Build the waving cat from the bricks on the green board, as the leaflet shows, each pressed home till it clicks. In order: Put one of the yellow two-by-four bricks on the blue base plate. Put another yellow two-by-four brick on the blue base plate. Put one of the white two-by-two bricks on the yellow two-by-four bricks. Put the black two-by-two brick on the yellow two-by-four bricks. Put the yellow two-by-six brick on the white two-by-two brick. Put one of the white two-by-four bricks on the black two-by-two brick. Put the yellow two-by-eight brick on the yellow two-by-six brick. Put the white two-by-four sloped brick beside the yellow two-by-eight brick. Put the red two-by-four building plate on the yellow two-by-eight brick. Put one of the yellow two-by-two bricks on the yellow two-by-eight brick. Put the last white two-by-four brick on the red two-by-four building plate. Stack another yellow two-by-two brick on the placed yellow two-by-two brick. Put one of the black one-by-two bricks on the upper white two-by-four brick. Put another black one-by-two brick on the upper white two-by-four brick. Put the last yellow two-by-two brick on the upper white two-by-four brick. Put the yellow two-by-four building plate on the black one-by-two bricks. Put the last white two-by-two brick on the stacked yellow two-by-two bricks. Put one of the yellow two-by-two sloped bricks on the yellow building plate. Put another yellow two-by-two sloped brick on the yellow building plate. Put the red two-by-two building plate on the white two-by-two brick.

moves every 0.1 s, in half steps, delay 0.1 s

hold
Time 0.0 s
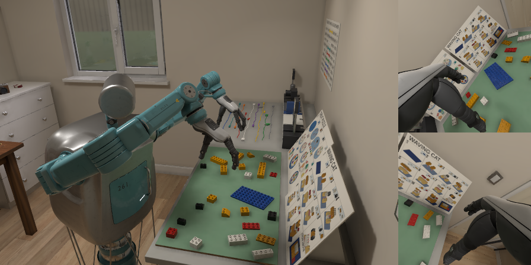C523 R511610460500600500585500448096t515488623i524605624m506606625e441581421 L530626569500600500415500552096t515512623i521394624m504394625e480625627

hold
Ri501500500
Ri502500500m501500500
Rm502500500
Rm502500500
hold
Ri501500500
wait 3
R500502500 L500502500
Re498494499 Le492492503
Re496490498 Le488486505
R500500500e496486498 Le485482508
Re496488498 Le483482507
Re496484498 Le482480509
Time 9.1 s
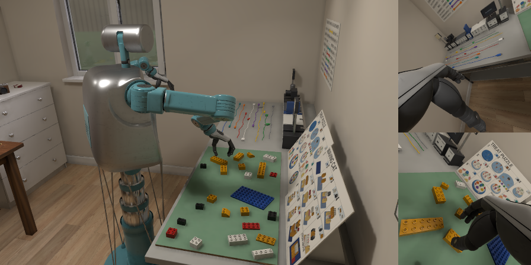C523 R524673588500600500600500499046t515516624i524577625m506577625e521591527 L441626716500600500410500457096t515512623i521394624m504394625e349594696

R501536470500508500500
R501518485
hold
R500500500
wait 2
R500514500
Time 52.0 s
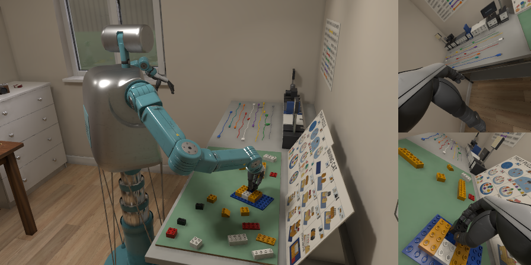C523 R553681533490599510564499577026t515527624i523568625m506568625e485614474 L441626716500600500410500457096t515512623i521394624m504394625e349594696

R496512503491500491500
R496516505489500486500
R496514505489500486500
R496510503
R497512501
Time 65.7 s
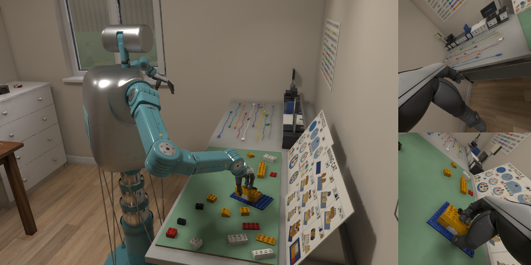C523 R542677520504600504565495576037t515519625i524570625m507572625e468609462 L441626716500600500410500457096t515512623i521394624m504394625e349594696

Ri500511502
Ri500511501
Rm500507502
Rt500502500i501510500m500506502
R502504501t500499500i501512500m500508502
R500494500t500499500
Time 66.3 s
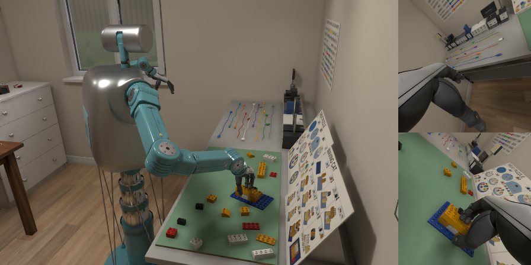C523 R542677520504600503565495576038t515520625i523573625m507574626e469609462 L440626716500600500410500457096t515512623i521394624m504394625e349594696

R494490495496500505500i501510500
R484494488494500508500i500504500m500500499
R483504485495500506500i500495500m500495498
R491512491i500491500m500493498
R497518496m500494499
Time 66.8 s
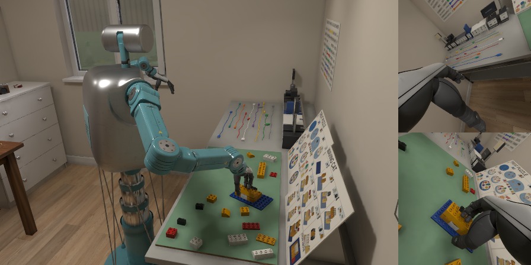C523 R539676518500600500565500576046t515519625i524581626m507579626e468606461 L441626716500600500410500457096t515512623i521394624m504394625e349594696

R498524499i500495500m499494499
R496532498
R494538495i499497500
R491540491m500498500
R489540490
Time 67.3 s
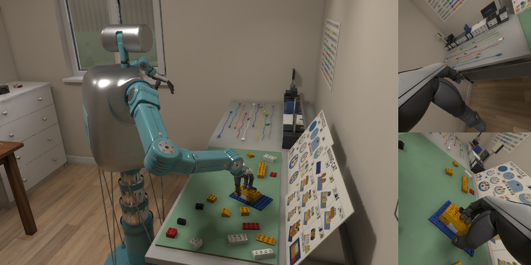C523 R540678519503600503565496576039t515519625i524573625m506572624e468608462 L440626716501600500410500457096t515512623i521394624m504394625e349594696

R490528488m500500501
R490510488491500509500m500501502
R491500491i500501501m501501502
R492494494m501500501
R494494495
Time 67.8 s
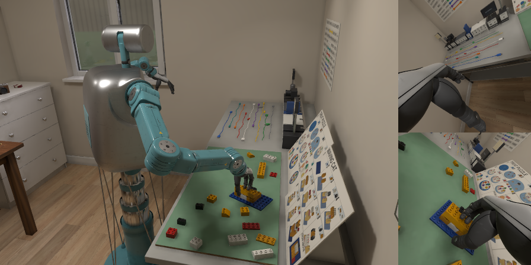C523 R540677518500600501565500576042t515519625i524576626m506576626e468607461 L441626716500600500410500457096t515512623i521394624m504394625e349594696

hold
hold
R502498501m500499499
R500490500
R500482500
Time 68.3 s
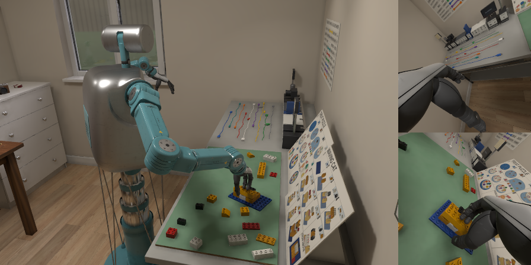C523 R539676517499600499565501576040t515519625i524575626m507574625e468606461 L441626716500600500410500457096t515512623i521394624m504394625e349594696

hold
R500496500
R500500500m500501500
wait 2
R491506496501502498500
R482510491501506498500e476504495
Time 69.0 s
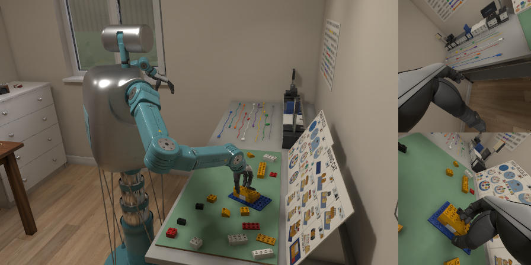C523 R539674517499600499565501576041t515519625i524575626m507575625e468605461 L441626716500600500410500457096t515512623i521394624m504394625e349594696

R484514492e480502495
R493514497
R498520499
R500526500500500500500
R497536496i500502500
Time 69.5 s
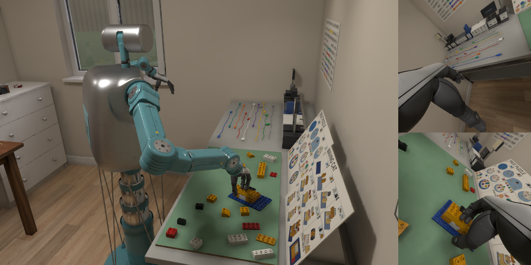C523 R537676517500600500567500574040t515519625i524573625m507575625e465606460 L441626716500600500410500457096t515512623i521394624m504394625e349594696

R495542496i500505501
R496538494i501508502
R495532493i501511502m500505502
R504504500500500500500t500501500i501512503m500505503
Ri501513503
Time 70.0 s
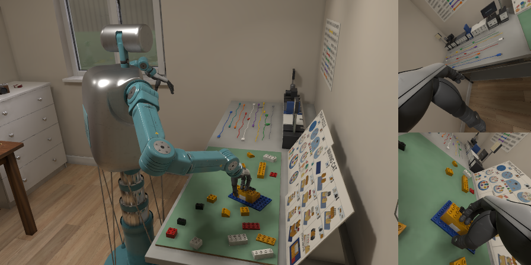C523 R537677517503600502567496574035t515519625i523567623m507571623e465607461 L440626716501600500410500457096t515512623i521394624m504394625e349594696

R504504500i501511503m500505503
Ri500501500
Rm499505502
R501504498t500499500m499505502
R500494500i500499500m499506502
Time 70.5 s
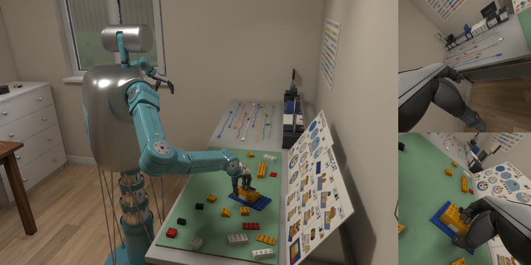C523 R538677518503600503567496574040t515520625i524577626m506573625e465607460 L441626716500600500410500457096t515512623i521394624m504394625e349594696

R500480500i500498500m500501500
R500482500m501499499
Rm501497498
hold
hold
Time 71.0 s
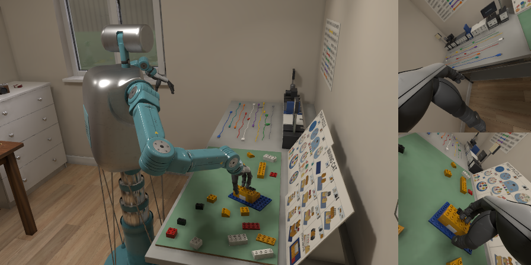C523 R538675517503600502567496574041t515519625i524575626m507576626e465606460 L441626716500600500410500457096t515512623i521394624m504394625e349594696

R501502503499500502500
R505504509497500505500
R509508513495500506500
R507512508
R503514504
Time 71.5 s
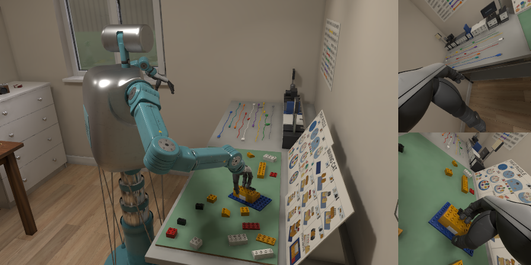C523 R539676519499600500567500574041t515519625i524575626m507575625e468605461 L441626716500600500410500457096t515512623i521394624m504394625e349594696

R500516500
R498520499
R497528496i500502500
R495536496
Ri500505501
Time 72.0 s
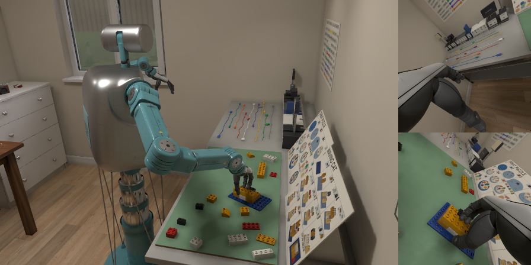C523 R540677520501600502567498574038t515519625i524571624m506573624e469607462 L440626716500600500410500457096t515512623i521394624m504394625e349594696

R493532492m500504502
R493516492i500508502
R493500492i500509502m500505502
R495494493i500508502m500505502
R497490496i500506501
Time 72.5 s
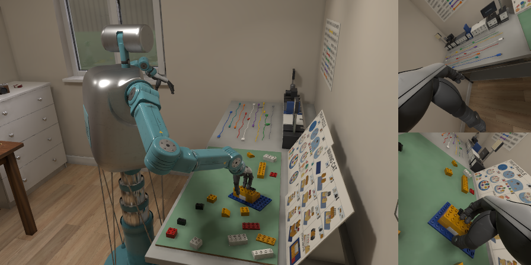C523 R539677519500600501567499574042t515519625i524577626m506576625e469606461 L441626716500600500410500457096t515512623i521394624m504394625e349594696

R498490499i500499500
Ri500496500m500498500
Ri500496499m500497499
hold
hold
R501488498
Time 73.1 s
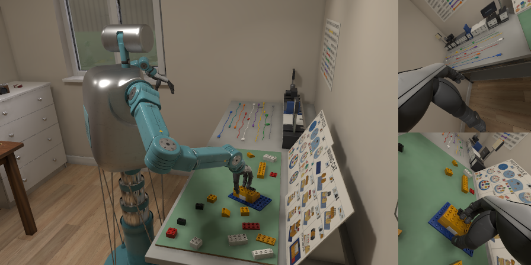C523 R539675519499600500567500574041t515519625i524575625m506575625e469605461 L441626716500600500410500457096t515512623i521394624m504394625e349594696

R500478496500502500500
R498476490500504500500e493484492
R496484480500506500500t500497500i500503500m500503500
R494492471500510500500t500491500i500508500m500509500
R492500463500514500500t500486500i500513500m500514500
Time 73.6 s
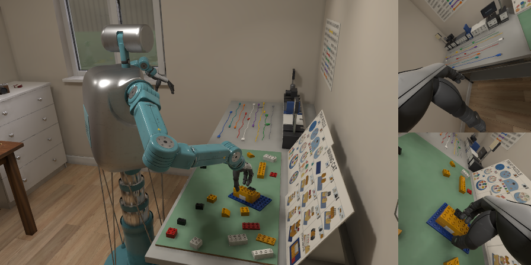C523 R538671516500600500569500572044t515517625i524577625m506576625e465603459 L441626716500600500410500457096t515512623i521394624m504394625e349594696

R492504461500514500500t500485500i500515500m500515500
R493504463500512500500
R497502479500508500500
R499502493
hold
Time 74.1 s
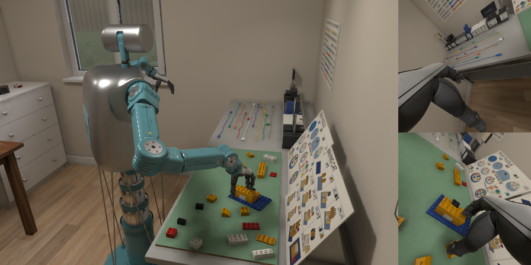C523 R537671508500600500576500565076t515501625i524593625m506593625e459606458 L441626716500600500410500457096t515512623i521394624m504394625e349594696

hold
R500500500
R499502493500504500500
R503508462502516501500
R502520405502536501500e453510497
R489530344503558499500e428512498
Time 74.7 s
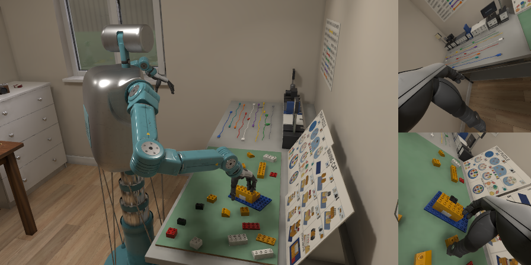C523 R537673503499600501581500559077t515501625i524593625m506593625e457606458 L441626716500600500410500457096t515512623i521394624m504394625e349594696

R466534304500570500500e406510501
R448526306497566501500e409506505
R449516353496548500500e433500505
R471506423496526500500
R490502475
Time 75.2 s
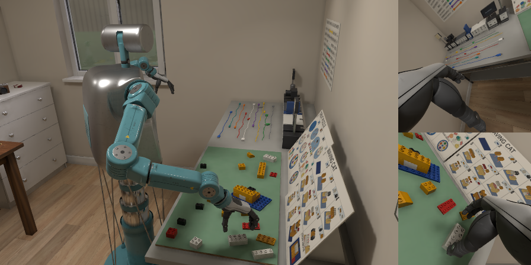C523 R528679461500600501599500512077t515501625i524593625m506593625e437608459 L441626716500600500410500457096t515512623i521394624m504394625e349594696

hold
hold
R502516501498500499500e498520508
R502532501e498538517
R502538501e503536517
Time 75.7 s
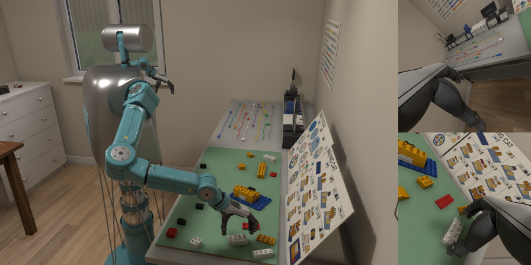C523 R528681460500600500599500511077t515501625i524593625m506593625e436609459 L441626716500600500410500457096t515512623i521394624m504394625e349594696

R502532501t500501500i500496500m500497500
R501522498t500504500i500494500m500495500
Ri500494500m500495500
R500502500t500504500i500494500m500495500
Rt500504500i500494500m500495500
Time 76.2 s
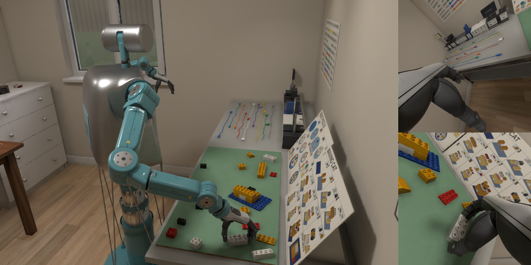C523 R528687460500600500599500511069t515504625i524587625m506588625e437615462 L441626716500600500410500457096t515512623i521394624m504394625e349594696

Ri500494500m500495500
Rt500504500i500495500m500495500
Rt500499500i500499500m500495500
R500498500m500495500
R502488501t500510500i500495500m500496499
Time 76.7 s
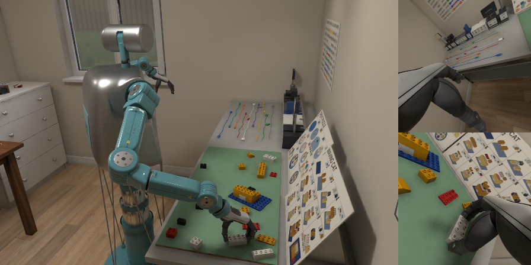C523 R528687460500600500599500511062t515505625i524582625m506582625e437615462 L441626716500600500410500457096t515512623i521394624m504394625e349594696

R503474504t501522498i499490499m500493498
R511468510500504500500t502531496i499487498m500489497
R518472518500506500500i499487498
R529478527500510500500t502529496i499484498m500485497
R537480538500516500500
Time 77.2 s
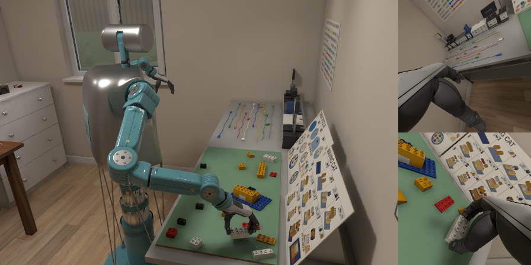C523 R531681462500600499600500508058t515508625i524581625m507581625e437614461 L441626716500600500410500457096t515512623i521394624m504394625e349594696

R550482558500522500500
R560482574500528500500
R565480590501534498500
R560478600501538498500
R549478610500540500500
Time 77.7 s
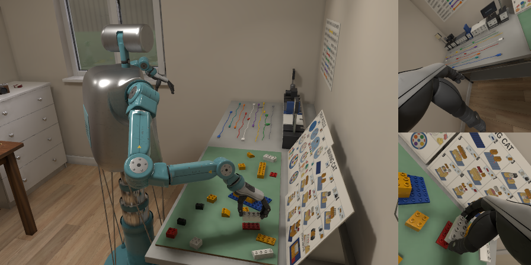C523 R545676481500600500599500484057t515508625i524580625m507581625e448622466 L441626716500600500410500457096t515512623i521394624m504394625e349593696

R540478615500540500500
R526480620501540498500
R513480620501540498500
R499484613500536500500
R492488603500532500500
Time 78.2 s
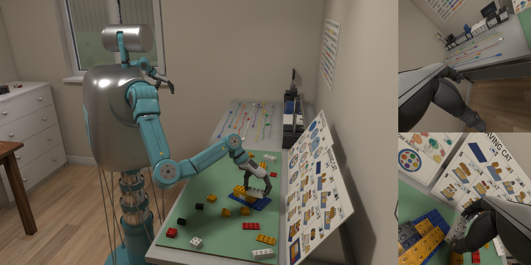C523 R552670513501600499585499447057t516508625i524580625m507581625e470638487 L441626716500600500410500457096t515512623i521394624m504394625e349593696

R487498587500526500500
R486508571502520501500
R489524546502514501500
R492534525500508500500
R497538512
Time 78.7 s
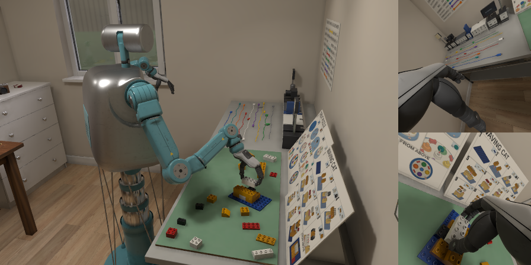C523 R549673529501600500575499434057t516508625i524580625m507581625e475643500 L441626716500600500410500457096t515512623i521394624m504394625e349593696

R497534505
R499520502
hold
hold
hold
R502500496503504499500
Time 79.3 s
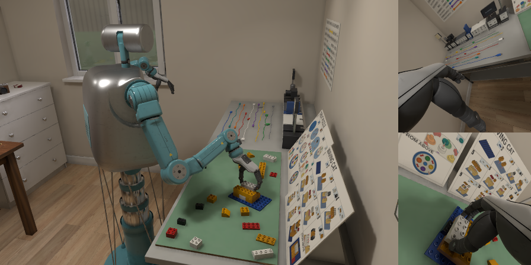C523 R549678530501600500575499434057t516508625i524580625m507581625e473645502 L441626716500600500410500457096t515512623i521394624m504394625e349594696

R501500494504504497500
R499502493504504497500e496498489
R496502494
R495502496
R497502496
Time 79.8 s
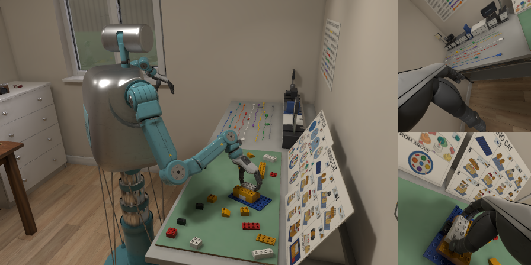C523 R548679529502600502573500432057t516508625i524580625m507581625e472645501 L441626716500600500410500457096t515512623i521394624m504394625e349594696

R499504497
R499506497
R500506500
R500508500
R500510500
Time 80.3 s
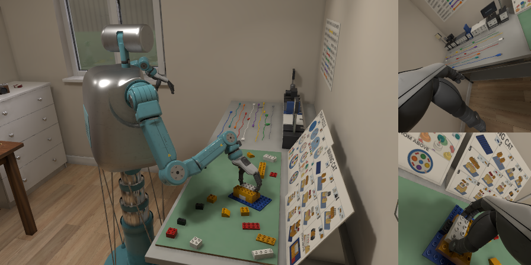C523 R548680529502600502573499432057t515508625i524580625m507581625e471645500 L441626716500600500410500457096t515512623i521394624m504394625e349594696

R500514500
R500522500
R498528499
R498528499
R497522501
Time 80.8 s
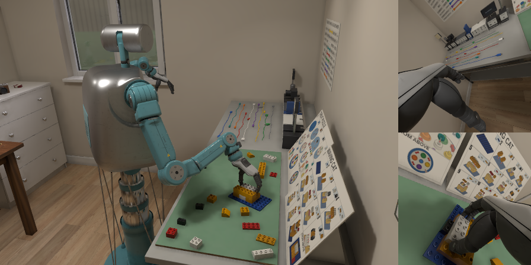C523 R548681529503600502573499432057t515507624i524579625m507580625e471645501 L440626716500600500410500457096t515512623i521394624m504394625e349594696

R497514501
R497506501
R497504501
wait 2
R497502501t501515499i499493499m499493499
R497500501t500499500i500499500m500499500
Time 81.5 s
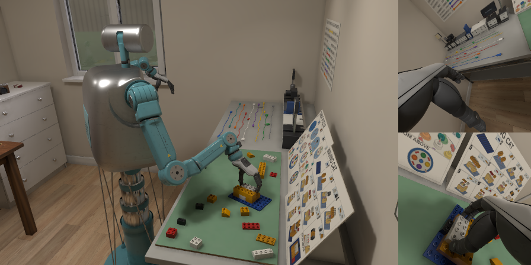C523 R548681529503600502573499432058t515507624i524580625m507580625e471645501 L441626716500600500410500457096t515512623i521394624m504394625e349594696

Ri500501500m500501500
R500500500t500499500i500501500m500501500
Rt500499500i500502500m500502500
R500498500t500498500i500503500m500503500
R500484500t500494500i500509500m500510500
R502472501t500495500m500511500
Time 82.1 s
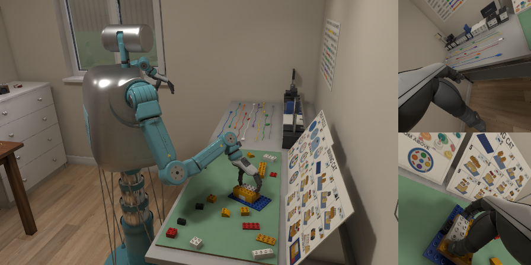C523 R548680529502600502573500432065t515504624i524584625m507584625e471645501 L441626716500600500410500457096t515512623i521394624m504394625e349594696

R505474509500496500500t500499500
R511482523500494500500t500504500i500496500m499496500
R522492546499488502500t500509500i500489500m499488500
R532498571499484502500t500512500i500488500
R541502593500478500500t500512500i500495500m500494500
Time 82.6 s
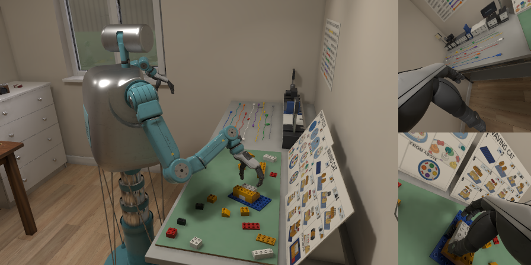C523 R551675535501600502577500437063t515506624i524583625m506584626e475645503 L441626716500600500410500457096t515512623i521394624m504394625e349594696

R547504605498474499500t500504500i500496500m500495500
R549504610498472499500t500503500
R550504611499472502500t500499500i500499500m500499500e552480572
R549504610499474502500t500508499i499496499m500497499e549474573
R547504605500474500500t500501500i499500500m500499500
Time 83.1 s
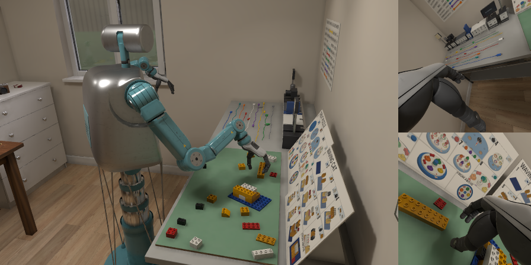C523 R563676563500600500590500456049t515514624i524577625m506579625e487642521 L441626716500600500410500457096t515512623i521394624m504394625e349594696

R539506590500478500500t500505500i500497500m500496500
R530508570502482501500t500499500i500502500m501500500
R521510548502488501500i500501500m500501500
R516512532501492498500
R507510517501496498500
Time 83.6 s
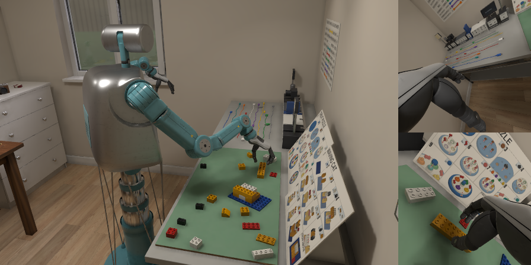C523 R572678582499600500596501471045t515517624i524577625m506577625e496636537 L441626716500600500410500457096t515512623i521394624m504394625e349594696

hold
R500500500
hold
hold
R501516498
R499532497
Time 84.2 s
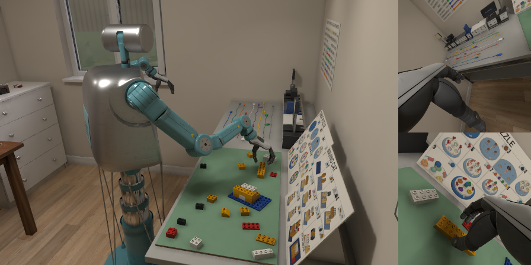C523 R573679583500600500596500472046t515516624i524577625m506577625e496635539 L441626716500600500410500457096t515512623i521394624m504394625e349594696

R498540499
R500534500t500503500i500498500m500497500
R500522500t500505500i500496500m500495500
Ri500496500
R500502500t500504500i500496500m500495500
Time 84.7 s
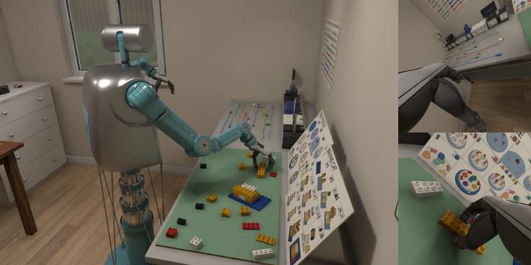C523 R572687583500600500596500472040t515519624i524574625m506574625e495636539 L441626716500600500410500457096t515512623i521394624m504394625e349594696

Rt500504500i500496500m500495500
Ri500496500m500495500
Rt500503500i500496500m500495500
Rt500504500i500496500m500495500
R500498500t500499500i500496500m500501500
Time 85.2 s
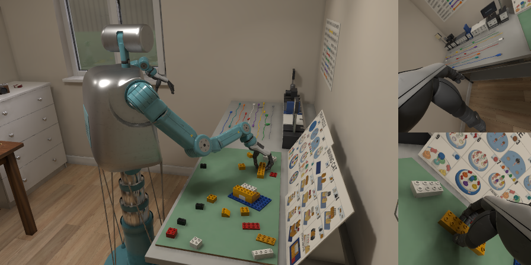C523 R572687583500600500596500472030t516523624i524569625m506568626e495636539 L441626716500600500410500457096t515512623i521394624m504394625e349594696

R500486500i500496500m500501500
R499474497500498500500t500510498i500497499m500494498
R497468492500496500500t502522494i499493498m500489496
R493468488500494500500t503530491i498489497m500486495
R489468481500490500500t502527491i498489496
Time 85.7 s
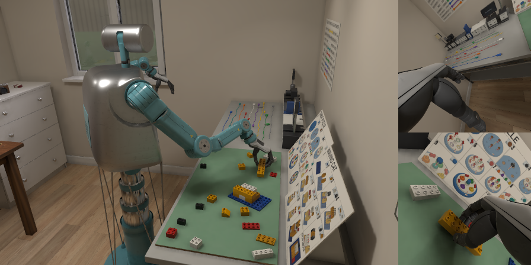C523 R572682582500600500597500474026t516525624i524566625m506566625e495636538 L441626716500600500410500457096t515512623i521394624m504394625e349594696

R488468474500486500500i499487496m499486494
R483462458499478502500i499487496
R473456445499470502500e493504414
R465452430500462500500e486500391
R460454418500458500500e479492379
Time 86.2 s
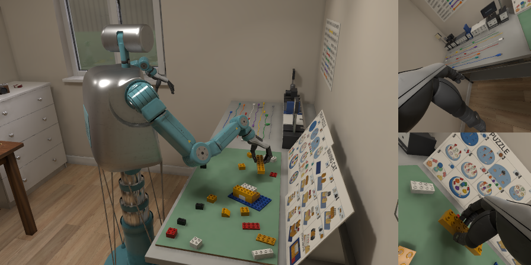C523 R567672572500600500600500493025t516526624i524566625m506566625e493638524 L441626716500600500410500457096t515512623i521394624m504394625e349594696

R454460411499454502500
R453466408499450502500
R452476406501448503500
R452486403502448501500
R452496403502448501500
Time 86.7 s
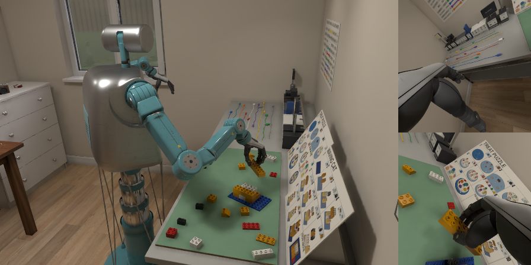C523 R555663549500600500593500536025t516526624i524566625m506566625e485632491 L441626716500600500410500457096t515512623i521394624m504394625e349594696

R453506408500450500500
R461514421499458502500
R468518433499466502500
R478520449500474500500
R484520464500482500500
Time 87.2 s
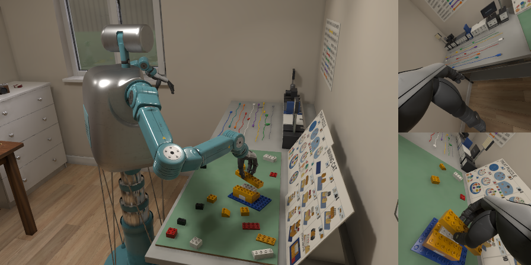C523 R545666528500600500573500568025t516526624i524566625m506566625e473614467 L441626716500600500410500457096t515512623i521394624m504394625e349594696

R489524477500488500500
R494526486499492502500
R495530493
R497526496500498500500
R498516499
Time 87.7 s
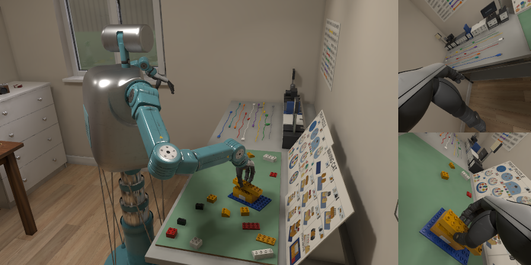C523 R542672523500600500567500574025t516526624i524566625m506566625e469613464 L441626716500600500410500457096t515512623i521394624m504394625e349594696

hold
R500502500
hold
hold
R500498500496500494500
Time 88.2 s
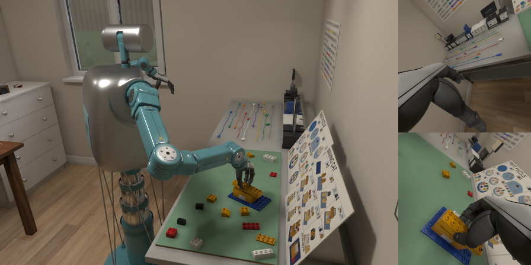C523 R542674523500600500567500574025t516526624i524566625m506566625e469614465 L441626716500600500410500457096t515512623i521394624m504394625e349594696

R500496500494500486500
R499500502494500486500
R499504502495500491500
R500506500498500495500
R500506500
